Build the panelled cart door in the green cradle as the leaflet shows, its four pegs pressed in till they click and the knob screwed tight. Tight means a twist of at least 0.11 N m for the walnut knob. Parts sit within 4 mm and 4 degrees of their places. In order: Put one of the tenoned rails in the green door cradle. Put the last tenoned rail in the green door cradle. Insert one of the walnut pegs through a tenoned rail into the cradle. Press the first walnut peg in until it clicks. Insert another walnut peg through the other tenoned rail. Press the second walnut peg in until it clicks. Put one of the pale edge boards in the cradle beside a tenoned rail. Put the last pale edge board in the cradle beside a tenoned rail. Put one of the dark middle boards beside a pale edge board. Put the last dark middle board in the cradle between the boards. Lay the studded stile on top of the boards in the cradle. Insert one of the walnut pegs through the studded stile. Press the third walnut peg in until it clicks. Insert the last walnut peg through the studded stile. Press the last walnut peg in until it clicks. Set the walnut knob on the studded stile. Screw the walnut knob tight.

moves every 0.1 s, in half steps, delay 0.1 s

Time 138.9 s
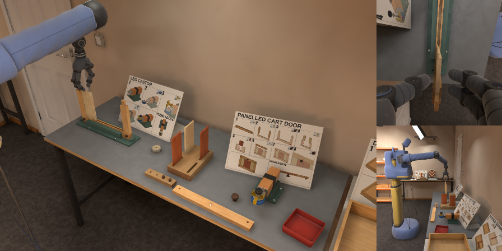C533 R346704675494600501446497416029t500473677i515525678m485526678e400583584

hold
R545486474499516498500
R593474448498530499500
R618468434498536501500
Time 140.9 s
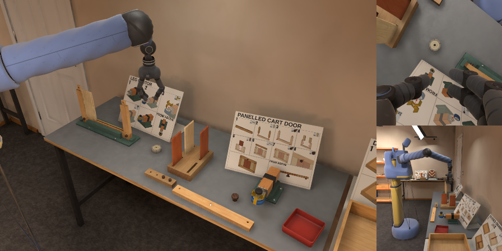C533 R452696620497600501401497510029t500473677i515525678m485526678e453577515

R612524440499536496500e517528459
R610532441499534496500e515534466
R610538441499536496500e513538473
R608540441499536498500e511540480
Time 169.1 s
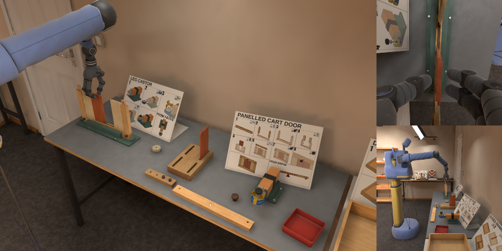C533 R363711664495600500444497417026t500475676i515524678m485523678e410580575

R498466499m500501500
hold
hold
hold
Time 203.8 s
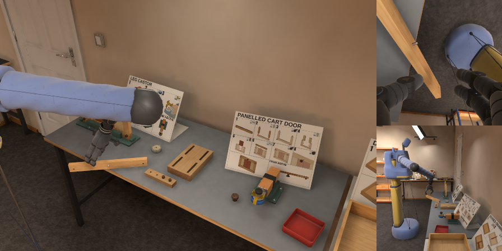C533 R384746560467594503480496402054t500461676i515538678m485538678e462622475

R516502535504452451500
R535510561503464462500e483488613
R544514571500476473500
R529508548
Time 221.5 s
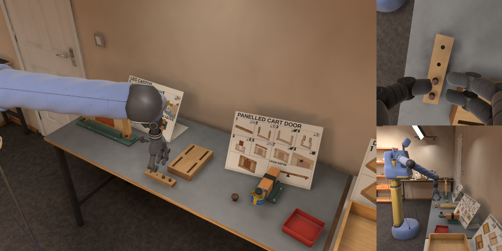C533 R462754550502600505544495590020t500478659i515520660m485520660e463612454

R515544479500518500500e498524499
R508532485500514500500e498518501
R503514491e499508496
Re500502500
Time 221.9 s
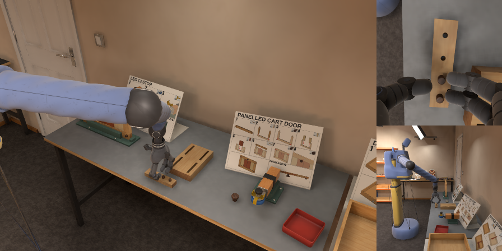C533 R465763546502600504554496584020t500478659i515520660m485520660e462616453

hold
hold
R496498501
R499502502
R501506502502500499500
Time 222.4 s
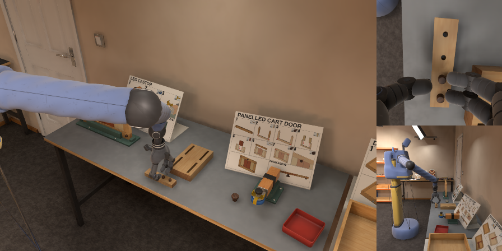C533 R465763546503600504554495584020t500478659i515520660m485520660e462616453

R501506502
R498506501
R498506501
R498506499
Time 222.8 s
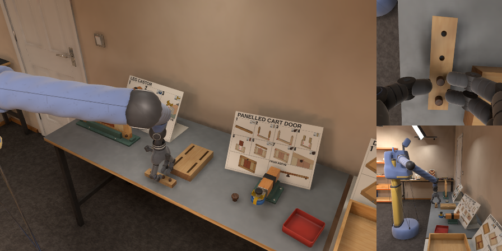C533 R465765546503600505554494584020t500478659i515520660m485520660e462617453

R498506499
R498506499
R498506501
R498504501
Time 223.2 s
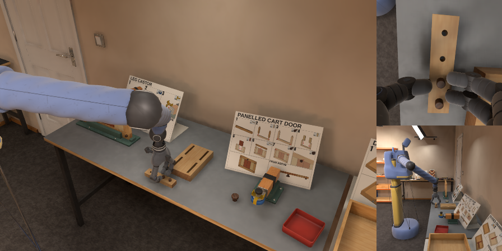C533 R466767546503600505554495584020t500478659i515520660m485520660e462618454

R496504501
R496504499
R498504499
R498496499
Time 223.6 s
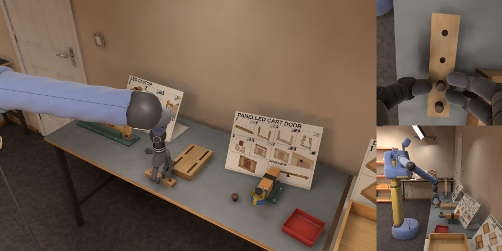C533 R465769547503600505554495584019t500478658i515520660m485520660e462619455

hold
hold
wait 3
Rt500505500i500496500m500496500
R498498499i500495500m500495500
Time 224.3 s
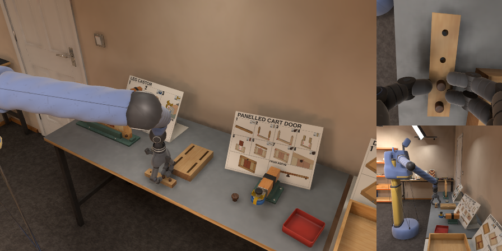C533 R465769546503600505554494584020t500478658i515520660m485520660e462619454

R499498498t500505500i500495500m500495500
Rt500503500i500495500m500495500
Rt500503500i500495500m500495500
Ri500495500m500495500
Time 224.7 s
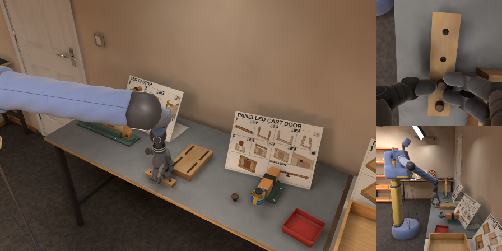C533 R466769546503600505554494584009t500483658i515515660m485515660e462619454

Rt500503501i500495500m500495500
Rt500499501i500495500m500495500
R498500499t500499500i500499499m500500499
Rt500501498i500499498m500499498
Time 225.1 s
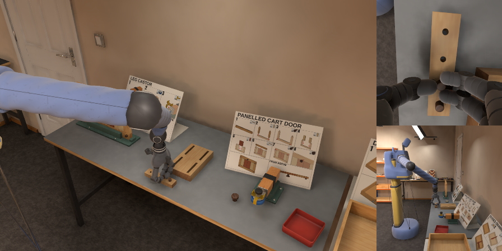C533 R466768546503600505554495584002t500485659i515510661m485510661e462619454

R496500499t500502499
Rt500503499i500498499m500498499
Rt500502500
hold
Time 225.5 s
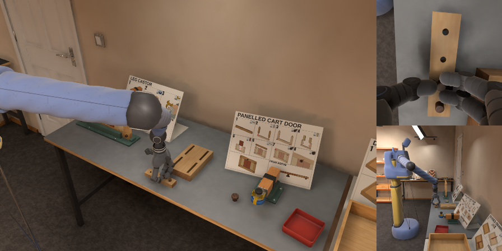C533 R466769546503600505554495584002t500486657i515510659m485510659e462619454

R498490499
R498482499498502499500
R498478501
R498474501500500500500t500502499
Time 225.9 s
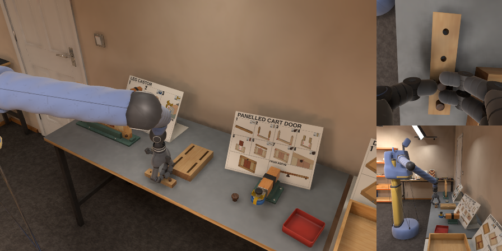C533 R466767546503600504555495584001t500486658i515509659m485510659e462619454

R498470499
R498468499
R498478501
hold
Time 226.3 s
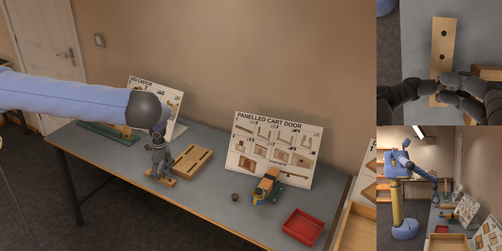C533 R466762546503600504555495584001t500486658i515509659m485510659e462617452

hold
hold
R467476529520516505500
R436454558540530509500e490496424
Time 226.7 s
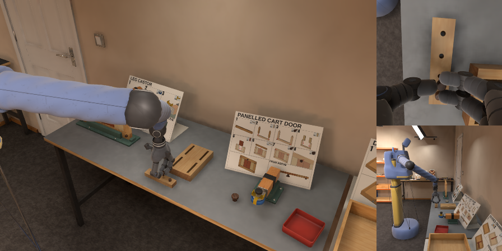C533 R466761546503600504555495584001t500486658i515509659m485510659e462616452

R424444566551536512500e485496415
R423442571553538511500
R423444573554538513500
R424446575554536513500
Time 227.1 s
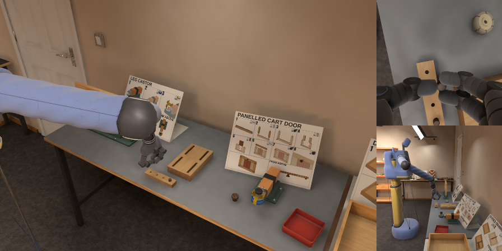C533 R452751561501594535574476563001t500486658i515509659m485510659e460616437

R422448575556538513500
R421448573556538513500e489528476
R422450569553536511500e494534495
R426450568553534509500e496550516
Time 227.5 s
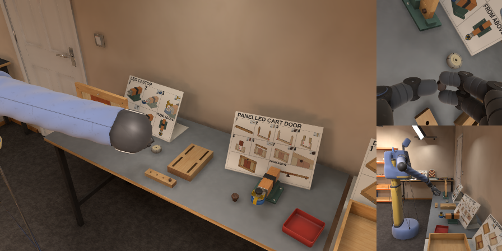C533 R434738579509572569591465524001t500486658i515509659m485510659e457622430

R429454565551532510500
R433456562547532511500
R435458561545532510500
R438460558544530508500e482614580
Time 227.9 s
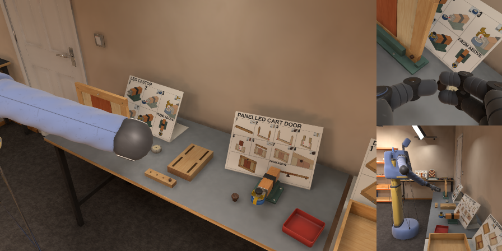C533 R422729592520551584595469496001t500486658i515509659m485510659e456633436

R439462555543530506500e473626591
R441464555542530507500e460638597
R442466552537528506500e445640597
R446468549537528506500e433638599
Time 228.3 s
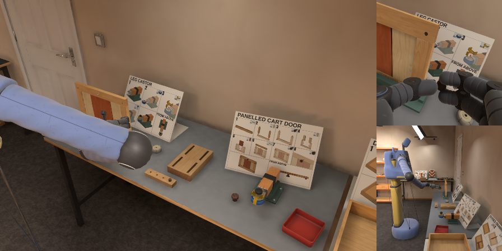C533 R409720606537525589593483467001t500486658i515509659m485510659e449663459

R450468556537528506500e418642591
R459470566535528504500e401648575
R472476554526522505500e413616551
R485488525e450560523
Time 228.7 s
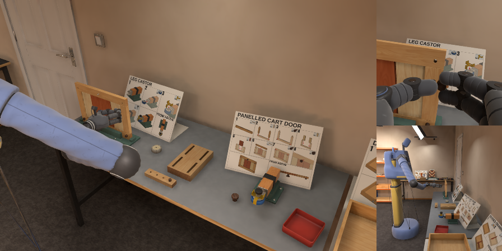C533 R402714617550509586587496450001t500486658i515509659m485510659e436685472

Re485518506
R498498499
R498498499502502499500
hold
